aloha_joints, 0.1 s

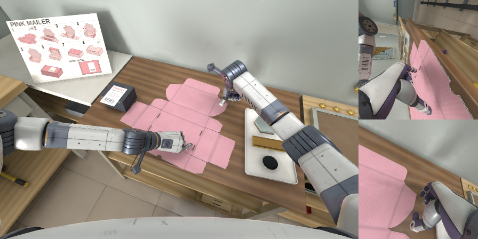R joints 48 22 -47 69 24 -87 70, 654 -218 48, -18 15 -97, 73 -64 -24, 30, tips 16 16 107, 16 78 107, 6 44 75, -10 40 66, -22 39 60. L joints 65 39 -110 110 12 -19 -3, 457 10 34, 64 -18 -75, 29 96 1, 72, tips 15 12 123, 16 -106 124, 6 -44 74, -10 -40 66, -21 -39 60. Torso joints 775. Base. Head 0 55. Camera 123 0 657, 58 0 -81, 0 -100 0
[1.133, 0.680, -1.918, 1.921, 0.212, -0.337, -0.051, 0.75, 0.015, 0.012, 0.123, 0.016, -0.106, 0.124, 0.006, -0.044, 0.074, -0.010, -0.040, 0.066, -0.021, -0.039, 0.060, 0.839, 0.387, -0.820, 1.199, 0.419, -1.511, 1.228, 0.31, 0.016, 0.016, 0.107, 0.016, 0.078, 0.107, 0.006, 0.044, 0.075, -0.010, 0.040, 0.066, -0.022, 0.039, 0.060, 0.775, 0.000, 0.000, 0.000, -0.001, 0.951]

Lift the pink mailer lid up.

[1.087, 0.667, -1.902, 1.877, 0.183, -0.318, -0.054, 0.74, 0.015, 0.012, 0.123, 0.015, -0.106, 0.124, 0.006, -0.043, 0.075, -0.010, -0.040, 0.066, -0.021, -0.039, 0.060, 0.839, 0.387, -0.820, 1.200, 0.420, -1.510, 1.228, 0.31, 0.016, 0.016, 0.107, 0.016, 0.078, 0.107, 0.006, 0.044, 0.075, -0.010, 0.040, 0.067, -0.021, 0.039, 0.060, 0.775, 0.000, 0.000, 0.000, -0.001, 0.951]
